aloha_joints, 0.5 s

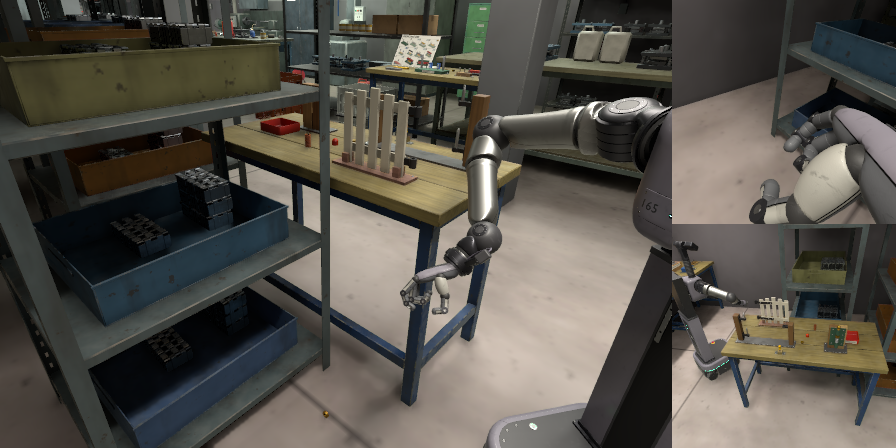R joints 67 65 69 122 -7 48 -29, 461 -123 732, 32 56 -77, 87 -50 0, 20, tips 14 17 90, 14 62 92, 6 37 63, -9 34 55. Torso joints 707. Base. Camera 767 478 1273, -18 -87 -46, -98 20 1
[1.162, 1.135, 1.208, 2.121, -0.126, 0.831, -0.511, 0.25, 0.014, 0.017, 0.090, 0.014, 0.062, 0.092, 0.006, 0.037, 0.063, -0.009, 0.034, 0.055, 0.707, 0.000, 0.000, 0.000]

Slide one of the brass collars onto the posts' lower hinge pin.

[1.161, 1.136, 1.208, 2.123, -0.127, 0.832, -0.510, 0.24, 0.014, 0.017, 0.090, 0.014, 0.062, 0.092, 0.006, 0.037, 0.062, -0.009, 0.034, 0.055, 0.707, 0.031, 0.015, -0.009]
